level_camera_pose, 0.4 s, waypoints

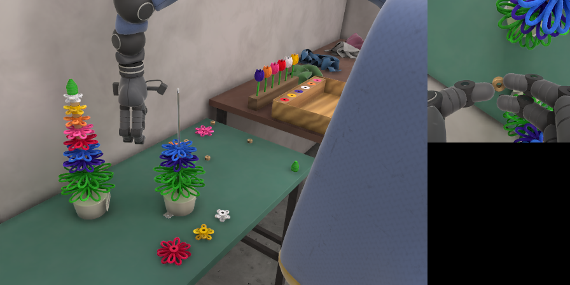R -191 489 890, 0 100 0, -4 0 -100, 6, tips 0 -17 159, 15 15 161, -15 8 159. Camera 674, 1 49 87, 100 -3 0
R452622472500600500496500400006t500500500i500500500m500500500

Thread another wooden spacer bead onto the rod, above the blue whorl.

R460599469501600500482500402000t500504498i500495498m500499500
